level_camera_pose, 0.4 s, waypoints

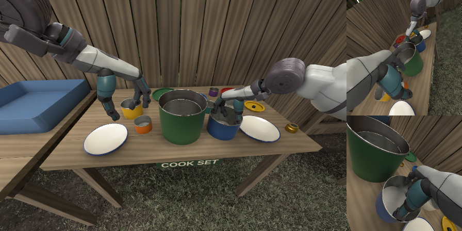R 250 349 427, 0 100 1, -57 0 82, 73, tips 26 -4 154, 30 111 155, 6 68 154. L -128 200 282, -1 100 1, -72 0 -69, 54, tips 22 -12 154, 30 -104 154, 6 -69 154. Base. Head -4 39. Camera 440, 0 63 78, 100 0 0
R563587357500600501443500582073t500500500i500500500m500500500 L468550321499600501428500431054t500500500i500500500m500500500 B500500500 E500500

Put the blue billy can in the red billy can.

R563575357500600500444500583108t499474491i501520496m500501500 Li499500500m500499500 E498500
